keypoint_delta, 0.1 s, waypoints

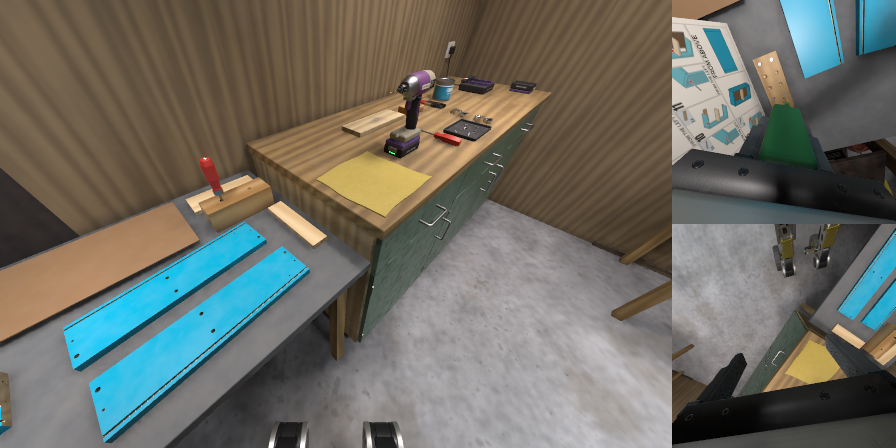R 206 -24 225, 0 100 0, -100 0 0, 110. L -780 252 -34, -3 100 0, 24 1 -97, 42. Base. Head 0 44. Camera 464, 0 70 72, 100 0 0

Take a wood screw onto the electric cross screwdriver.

R500499501 L500506500498500509502500491 B499500500 E500498
